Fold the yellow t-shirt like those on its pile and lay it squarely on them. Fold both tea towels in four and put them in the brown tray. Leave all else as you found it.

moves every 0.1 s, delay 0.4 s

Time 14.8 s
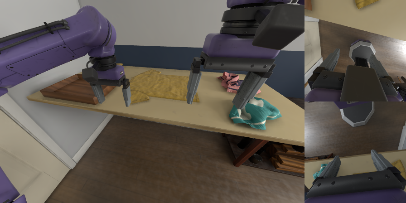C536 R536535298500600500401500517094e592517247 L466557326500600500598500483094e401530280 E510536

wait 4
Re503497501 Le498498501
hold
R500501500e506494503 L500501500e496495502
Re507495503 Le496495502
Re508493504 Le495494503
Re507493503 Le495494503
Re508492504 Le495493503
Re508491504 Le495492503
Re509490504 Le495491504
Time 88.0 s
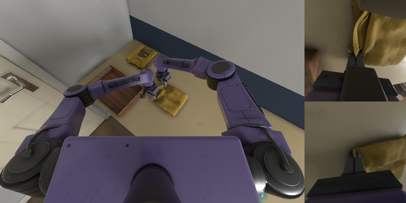C566 R525668360520597485576475440007e566579313 L504668333520597485577475441007e420602302 E500566

R504487499 L502487498502500503500e501495503
R503483499502500502500 L503483498e500493503
R502481498502500502500 L502482498502500503500e501490505
R501481499502500502500 L502482498e501490505
R501488499501500502500 L501488498501500502500
hold
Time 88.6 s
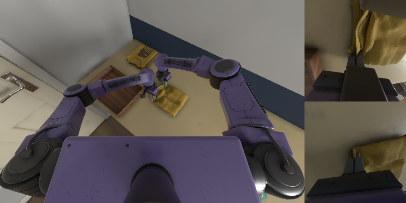C566 R526666359518597486577477440007e569577313 L504666332519597486577477441007e419601302 E500566

hold
hold
L500500500
hold
hold
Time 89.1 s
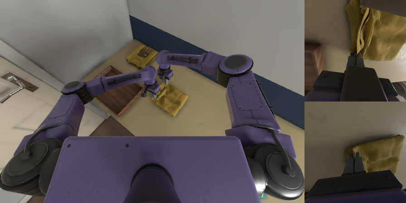C566 R526660359516598488577480440007e574572313 L504660331516598488578480440007e420598304 E500566

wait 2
R499502500
R498503500500500500510
R497504501501500501500
R496503502501500502517
R495502503502500503500
R495501503502500503517
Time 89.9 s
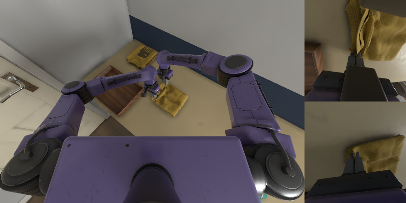C566 R526660359516598488577480440009e574572313 L504660331516598488578480440007e420598304 E500566

R494501503503500503500
R494501503503500503517
R494501503503500503500
R495501503502500503500
R496501503
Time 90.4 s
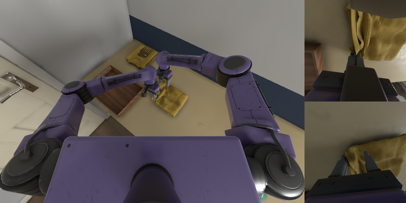C566 R524661359513599490578484440051e573573313 L504660331516598488578480440007e420598304 E500566

hold
hold
hold
hold
hold
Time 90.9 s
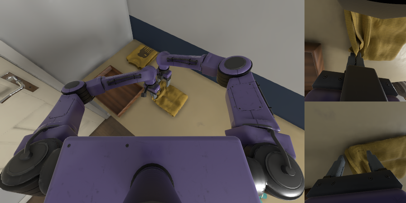C566 R522662361509599493579489439068e574573313 L504660331516598488578480440007e420598304 E500566

R500508499500500499503
R500515499
R500519499
R501515500
R501512500
R501509500e500510499
R502507498e501508500
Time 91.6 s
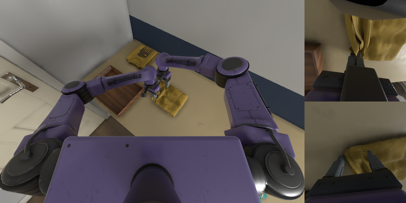C566 R522665361509599493578488439071e573574313 L504660331515598488578480440007e420598304 E500566

R503504497499500500493
R504504497499500499500
R505504496498500498485
R506504495
R506504495499500499493
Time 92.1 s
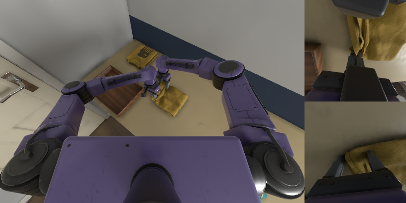C566 R522669361509599493578489439071e572578313 L504660331516598488578480440007e420598304 E500566

R507504495
R506504496499500499493
R506504496
R505504496499500499493
R506503496499500499500
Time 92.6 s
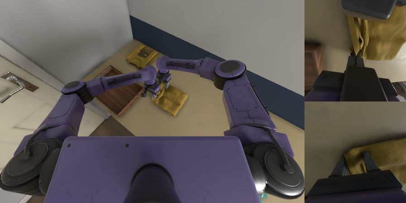C566 R524669360510599492578487439050e573577313 L505660331516598488578480440007e420598304 E500566

R505504496499500499493
R506504496
R505504497499500499493
R505504496
R505505497499500499493
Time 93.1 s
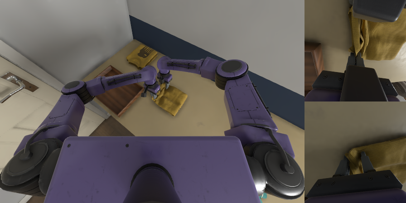C566 R526669358512599491578485439030e574577313 L505660331516598488578480440007e420598304 E500566

R506505496
R506505497499500500491
R505505497500500500491
R503506498500500500494
R502506499500500500494
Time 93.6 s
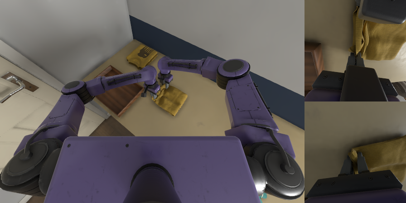C566 R527668357513599490578483439018e575576313 L505660331516598488578480440007e420598304 E500566

R502506499499500500495
R502506499499500500495
R502506499499500500495
hold
hold
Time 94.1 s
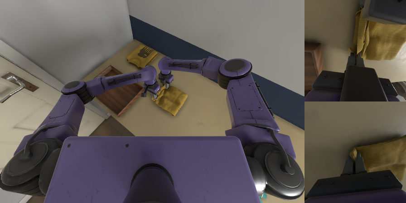C566 R528668357513599490578484439010e576576312 L505660331516598488578480440007e420598305 E500566

R503497498500500499500
R503488498
R504479497
R504475498e509485499 L501498500
R503473497e511485498 L502490498501500501500
R503473497500500501500e513487498 L504481496
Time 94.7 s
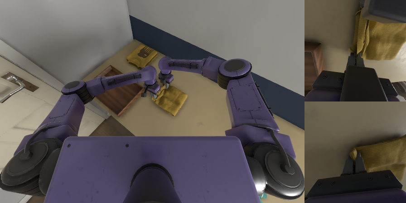C566 R528668357513599489578483440010e576576312 L505660331516598488578480440007e420598304 E500566

R504474497501500501500 L505474495502500502500
R505474497501500502500 L505471496502500503500e503485507
R504475497501500502500 L506471496502500503500
R504475496501500502500 L506471496502500503500
R504474497501500502500 L506470496502500503500
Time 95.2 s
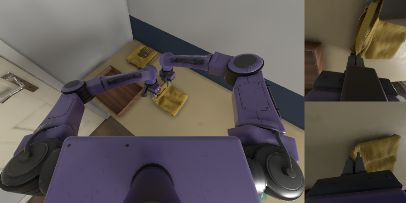C566 R529658355513599490578483440009e580570312 L505657331515598488578481440007e420597305 E500566

R504474497502500502500 L505471495502500503500e506481507
R505473496502500503500 L506470494502500503500e508480507
R505471495503500503500 L507469494502501504500e511480507
R506469495503500504500 L508468493503501504500e512477507
R506469495503500504500 L509468493503500504500e512477506
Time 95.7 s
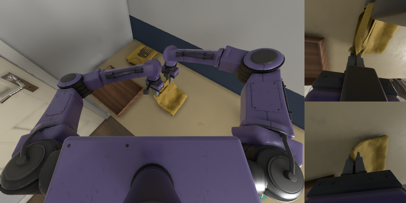C566 R531646354510599492578487439009e588561309 L508643329511599492579487440007e422587309 E500566

R507469495502500504500 L509468493503500504500
R506469495502500504500 L509467494503500504500
R506469495503500504500 L509467493503500504500
R505469495503501504500e516490487 L507468494503500504500e513473503
R502471493503503503500e513490488 L501470495503503504500e507478502
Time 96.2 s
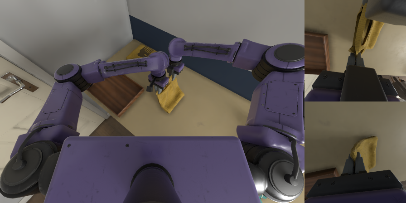C566 R533635352506600496579493439009e594556305 L511631326506600495579492439007e426580311 E500566

R497474492502506503500e508490491 L494473496503506503500
R494475492502508502500e505487492 L488474497502509502500
R492475492502509502500e503487493 L485476498502509502500
R492476491502509502500 L485476498502509502500
R493476491502509502500 L486475499502509503500
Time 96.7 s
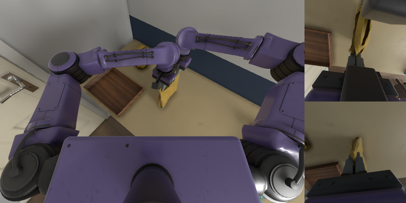C566 R536621350500600500578500438009e601551300 L514617324500600500579500438007e431568313 E500566

R493476490502509503500 L487475498502509503500
R493475491503509503500 L487475498502509503500
R492476491503509503500 L486476498503509503500e491486496
R493477492502509502500 L486477498503509502500
R495484494501506501500 L490484499
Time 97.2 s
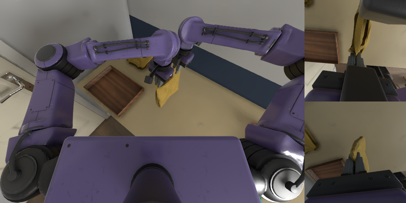C566 R533611346497600504570505429009e603545296 L508606323497600504570505429007e427561311 E500566

L495491500500503501500
hold
L501500500
hold
hold
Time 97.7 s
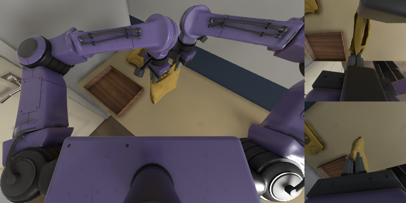C566 R530600343494600508560510420009e604539293 L503596322495600508560510421007e423554310 E500566

hold
R499499499 L499500499
hold
hold
hold
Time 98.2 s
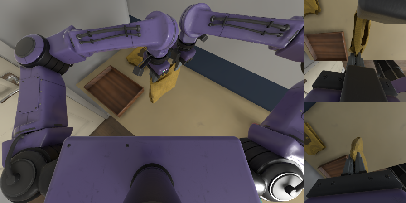C566 R530600342494600508560510420009e603539293 L502596322494600507560510420007e423554309 E500566

hold
hold
hold
hold
B497500506
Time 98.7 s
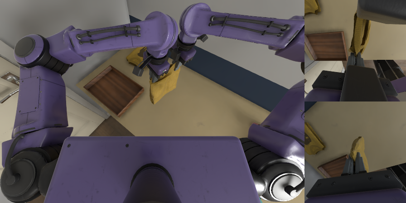C566 R530600342494600508560510420009e603538293 L502596322494600507560510420007e423554310 E500566

B492500516
B486500529
R498498498 L498498497501500500500 B480499542
R497498498 B475499554
L498499498 B470498563
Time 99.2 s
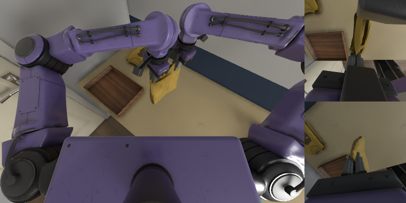C566 R530600342494600508560510420009e603538293 L502596322494600507560510420007e423554309 E500566

B466498570
L499500499 B462497577
B460497581
R499499498 B459497583
B460497583
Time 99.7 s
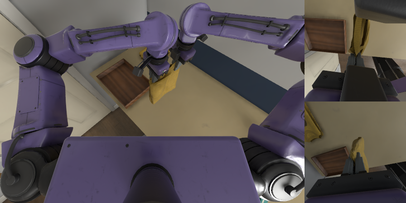C566 R529600342494600507560509420009e603538293 L502596322494599508560510420007e423554309 E500566

B461497582
B463497578
B465497571
R502500500 B469498563
B473498553
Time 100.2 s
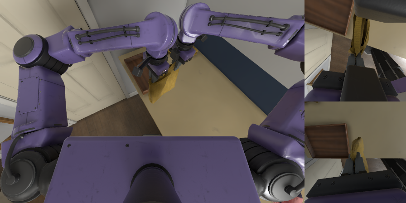C566 R529600342494600508559510420009e601538294 L502596322494599508560510420007e421554305 E500566

B479499542
L502500502 B485499531
L502500502 B491499518
R502501502 B498499508
L502501501 B509499501
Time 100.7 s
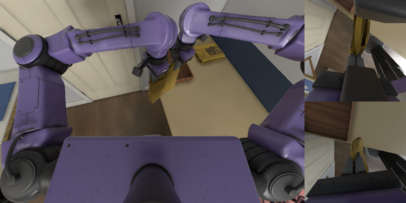C566 R529600342494600508560510420009e602538294 L502596322494599508560510420007e422554308 E500566

B523499500
B537500502
B549500505
R499502505 B558500504
B564500502
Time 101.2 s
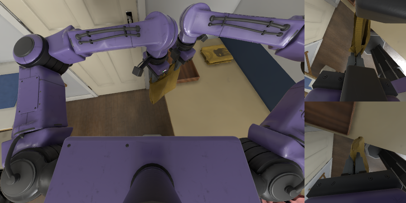C566 R530600343494599508559510420009e604539296 L502596322494599509560511420007e424554313 E500566

B568500502
B569500502
B566500502
B560500501
L499499499 B552500501
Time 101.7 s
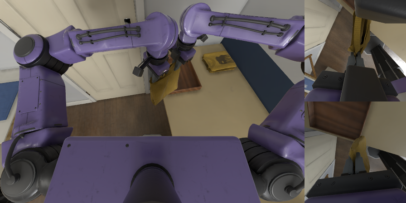C566 R530600342494600508560510420009e603538296 L502596322494599508560510420007e423554313 E500566

B542500501
B529500501
B515500501
B505500497
B502500487
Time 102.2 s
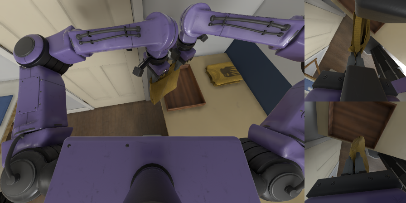C566 R530600342494600507560509420009e603538294 L502596321494600508560510420007e423554310 E500566

B505500474
R502500500 L502500500 B509500461
B513500452
B516500443
R501500500 B518499436
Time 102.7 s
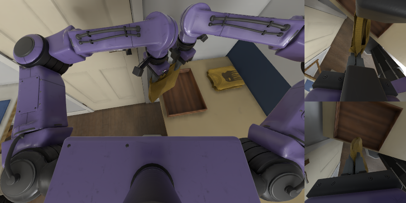C566 R530600343494600508560510420009e605538293 L502596322494599508560510420007e425554311 E500566

B519499428
R501499498 L501499499 B521499422
B522499418
R502500501500501500500 B523498415
B523498414
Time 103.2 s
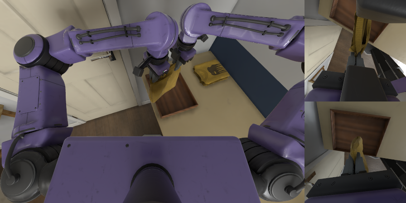C566 R530600342494600508560509420009e604538292 L503596322494599508560510420007e423554309 E500566

L501500499500501500500 B523498415
B523498418
B522498421
B520499427
B518499434
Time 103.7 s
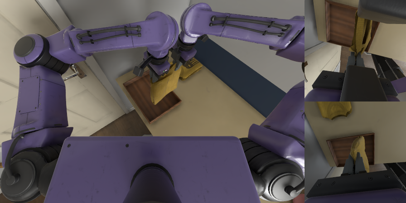C566 R530600342494600508559510420009e604538292 L503596322494599508560510420007e424554309 E500566

R499500499 B515499441
L499499498 B513499450
B510499461
R499499499 L498499499 B508500473
R498499499 B504500484
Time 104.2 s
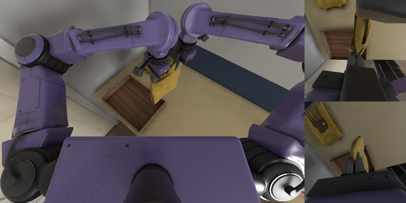C566 R530600342494600508559510420009e603538292 L503596322494599508559510420007e423554309 E500566

R497499499500500500500
hold
L499499498
hold
hold
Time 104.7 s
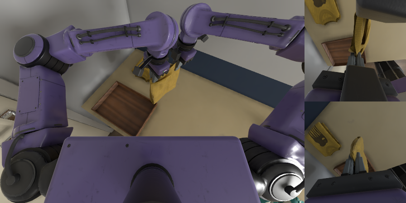C566 R530600342494600508559510420009e603538292 L502596322494599508559510420007e423554309 E500566

hold
hold
hold
hold
hold
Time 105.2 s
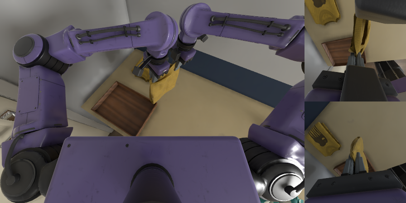C566 R530600342494600508559510420009e603538293 L502596322494599508559510420007e423554309 E500566

hold
hold
hold
hold
hold
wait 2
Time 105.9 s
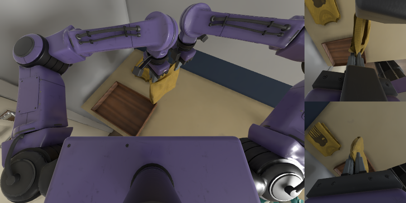C566 R530600342494600508559510420009e603538293 L502596322494599508559510420007e423554309 E500566

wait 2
R496500507503505501500 L495500512503505501500
R493500514505509502500 L489500524505509502500
R490500520507513503500 L485500535507513502500e490513500
R489500522508514503500 L483501537508513503500e491517501
R489500522509514503500 L484501538508514503500e492519501
R490499522509514503500 L484500536508514503500e491518500
R491499521508514503500 L485500536508514503500e492521500
R491500521508514503500 L485499536509514503500
